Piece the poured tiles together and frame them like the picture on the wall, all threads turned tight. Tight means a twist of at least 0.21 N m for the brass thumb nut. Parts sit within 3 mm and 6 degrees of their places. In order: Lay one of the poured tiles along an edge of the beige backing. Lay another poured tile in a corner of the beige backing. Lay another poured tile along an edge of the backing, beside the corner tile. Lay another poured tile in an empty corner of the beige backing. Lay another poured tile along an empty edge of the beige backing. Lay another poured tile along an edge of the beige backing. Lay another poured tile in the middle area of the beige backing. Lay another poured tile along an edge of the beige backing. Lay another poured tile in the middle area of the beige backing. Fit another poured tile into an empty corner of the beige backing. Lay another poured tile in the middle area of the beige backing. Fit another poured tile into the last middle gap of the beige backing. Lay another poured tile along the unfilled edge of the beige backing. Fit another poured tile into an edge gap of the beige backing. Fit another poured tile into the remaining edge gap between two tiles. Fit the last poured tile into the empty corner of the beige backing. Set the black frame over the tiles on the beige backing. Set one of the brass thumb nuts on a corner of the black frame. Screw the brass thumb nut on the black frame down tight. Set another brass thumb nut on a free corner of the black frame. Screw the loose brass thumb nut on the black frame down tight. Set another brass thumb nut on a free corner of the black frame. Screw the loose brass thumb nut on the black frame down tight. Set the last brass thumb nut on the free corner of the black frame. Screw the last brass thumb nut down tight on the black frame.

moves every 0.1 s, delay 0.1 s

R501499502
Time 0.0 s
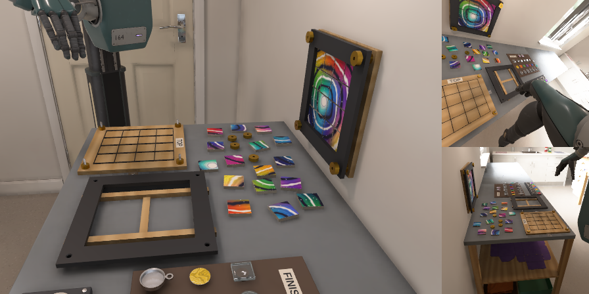C527 R414539450499600501566501425096t515488623i521606624m504606625r487607622l472604602e319491491

hold
Ri501500500r500489501l500498501
R500500501i502500500m501500500r500458494l502476507
Ri502500500m502500500r502437467l506446496
Rm502500500r503449447l507439468
Rr502476456l505461455
Rr501496479l501489465
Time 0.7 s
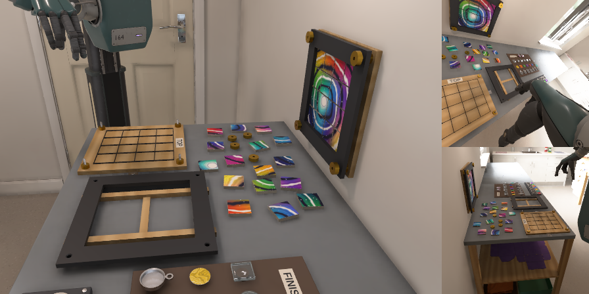C527 R414539450499600501566501425096t515488623i523605624m506606625r489543591l477550598e319491491

Rl500501483
Rr500500498
Rr500501496l501500497
R500499499500500499500
R499500496501500498500r500500498
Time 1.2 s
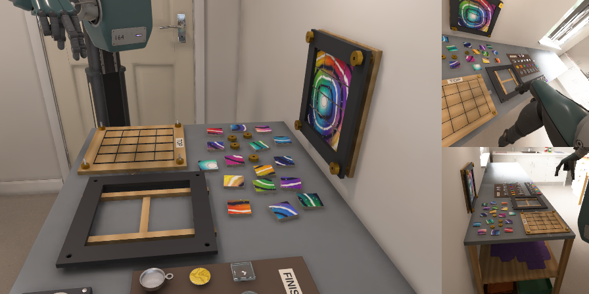C527 R414539450499600501566501425096t515488623i523606624m506606625r490540569l479539560e319491491

R498501492502500497500r500500499
R498503489502501496500
R498505485503501494500e494526493
R498507483504500493500e494533491
R498511480505499492500e496538489
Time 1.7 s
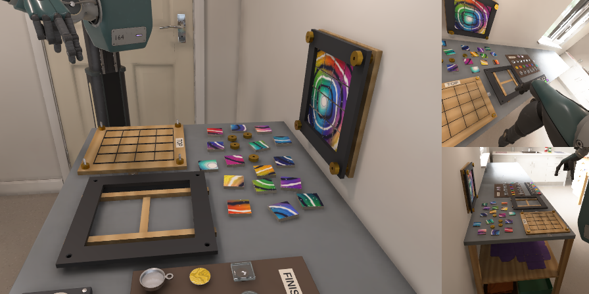C527 R414540445505600504566500425096t515488623i523606624m506606625r490540566l479539560e317498490

R500514478505499492500e499539488
R504519477505499491500e503541486
R508523477506498491500e506545484
R514528477506496491500e511547483
R520532479506494491500e518546481
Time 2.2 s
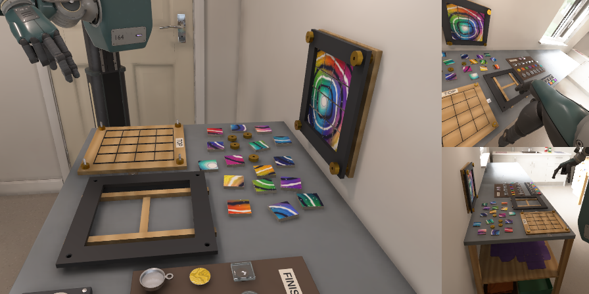C527 R415548434520597515567498426096t515488623i523606624m506606625r490540566l479539560e317518483

R527536482506493492500e523544481
R536538486506491492500e531544479
R545541491505490493500e537542479
R554541497504488494500e545541479
R561539503503486495500e551534479
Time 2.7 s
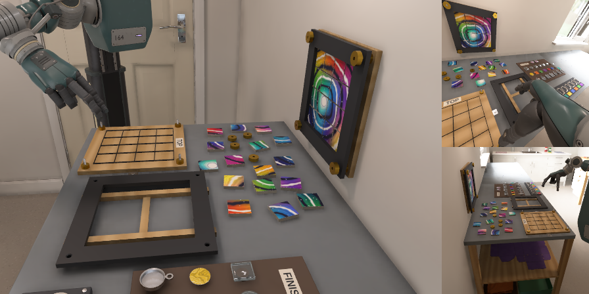C527 R431567426530591529577496436096t515488623i523606624m506606625r490540566l479539560e331541473

R568536510502484496500e557529480
R573532516500483497500e562523482
R576528523498482498500e565518485
R577523528496481499500e567511489
R576518532494480499500e568504492
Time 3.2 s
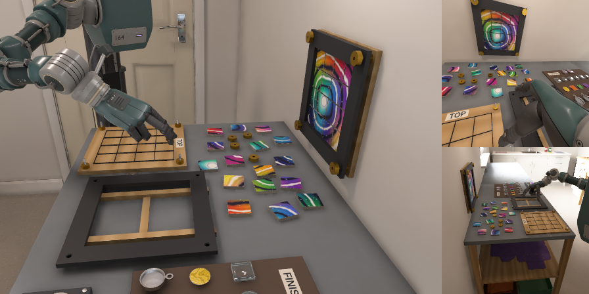C527 R465585432525588540591493460096t515488623i523606624m506606625r490540566l479539560e361555464

R573514535492480500500e568497495
R569510537490481501500e565493499
R564505538489482501500e562489503
R558502537488482501500e559486506
R551500535487483501500e555483508
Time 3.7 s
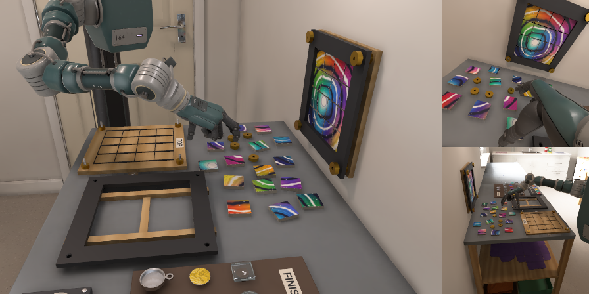C527 R500592450511593534599490495096t515488623i523606624m506606625r490540566l479539560e394554463

R545498532487484502500e550482511
R540496529487486501500e545482512
R535495526487487501500e540482513
R529494523488489501500e534484513
R523494519490491501500e529485512
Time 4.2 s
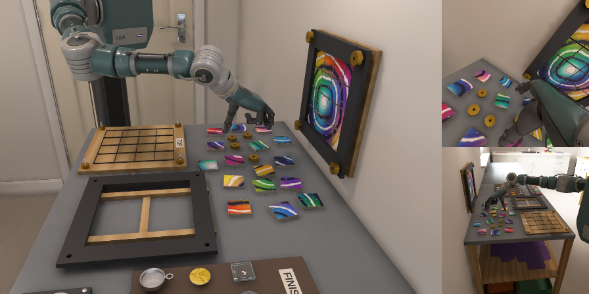C527 R522591464502599515597494524096t515488623i523606624m506606625r490540566l479539560e418545468

R518495515492492501500e523488512
R514495511493494500500e519492510
R510496509495496500500e514495508
R505498506497498500500e508495504
R502499503e505498503
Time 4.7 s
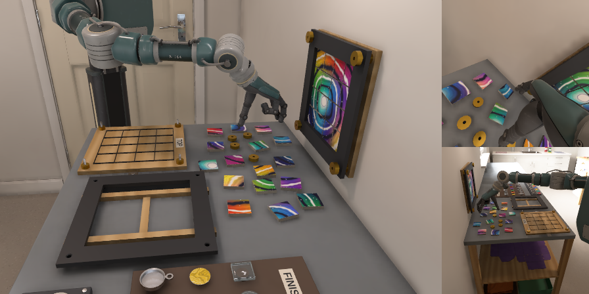C527 R531589471500600501593499536096t515488623i523606624m506606625r490540566l479539560e428539473

hold
hold
hold
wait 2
R499499503
hold
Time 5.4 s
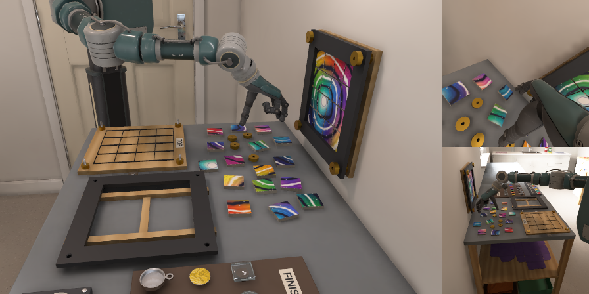C527 R531589471500600500593500537096t515488623i523606624m506606625r490540566l479539560e429538474

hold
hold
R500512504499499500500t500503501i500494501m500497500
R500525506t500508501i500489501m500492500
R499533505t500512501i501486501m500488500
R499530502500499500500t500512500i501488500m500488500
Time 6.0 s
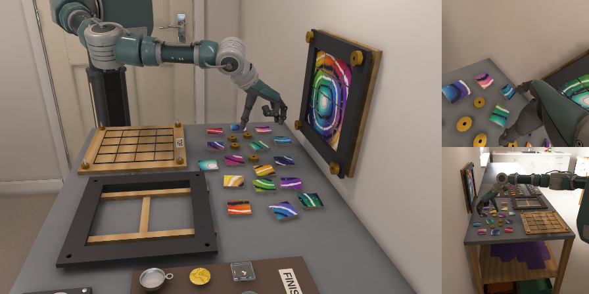C527 R531593472500600500593500538095t515491624i523599625m506603625r490540566l479539560e429541474

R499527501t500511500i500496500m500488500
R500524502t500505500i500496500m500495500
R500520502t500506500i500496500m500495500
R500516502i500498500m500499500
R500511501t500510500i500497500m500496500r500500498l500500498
